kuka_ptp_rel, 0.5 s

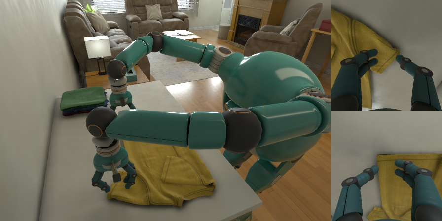R joints 125 62 -91 86 -75 84 48, 581 -188 46, 0 -1 -100, -100 -1 0, 35, tips 0 -27 145, 12 25 146, -12 26 146. L joints 126 39 -94 49 -71 86 35, 666 120 46, 0 0 -100, 100 0 0, 40, tips 0 29 145, 12 -28 147, -12 -28 147. Torso joints 367. Base. Camera 663 508 555, -31 -77 -56, -93 37 0

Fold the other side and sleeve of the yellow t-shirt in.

R: PTP_REL {A1 -1.80, A2 -0.21, A3 -0.41, A4 0.91, A5 -1.25, A6 -1.99, A7 0.69}
R: GRIP(35.3)
L: PTP_REL {A1 -1.57, A2 0.03, A3 -0.24, A4 1.49, A5 -0.66, A6 -2.00, A7 0.97}
L: GRIP(40.2)
